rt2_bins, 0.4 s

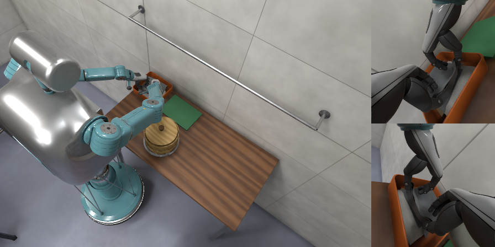R 562 22 62, 7 5 -100, 80 59 9, 24, tips 15 27 124, 21 67 125, 4 66 125. L 547 111 60, 8 -3 -100, -95 30 -9, 24, tips 15 -27 124, 21 -67 125, 4 -66 125. Base. Camera -141 -671 1372, 42 27 -87, 61 -79 6

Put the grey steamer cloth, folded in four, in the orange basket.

0 125 126 140 128 128 128 183 128 128 128 128 128 128 128 129 128 125 129 141 128 128 128 182 128 128 128 128 128 128 128 128 128 128 128 128
